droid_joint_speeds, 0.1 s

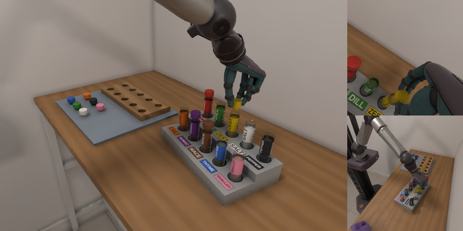R joints 0 40 -17 82 32 24 -28, 687 -95 162, 0 0 -100, 99 -10 0, 19, tips 15 27 124, 24 61 125, 6 61 125, -10 43 56, -22 42 51. Torso joints 684. Base. Camera 184 -438 435, 57 67 -48, 77 -64 2

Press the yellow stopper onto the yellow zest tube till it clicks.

[0.03, 0.08, 0.05, -0.02, 0.03, -0.07, -0.03, 0.95, 0.000, 0.000, 0.000, 0.000, 0.000, 0.000, 0.000, 0.000, 0.000, 0.000, 0.000, 0.000, 0.000, 0.000, 0.000, 0.000, 0.000, 0.000, 0.00]
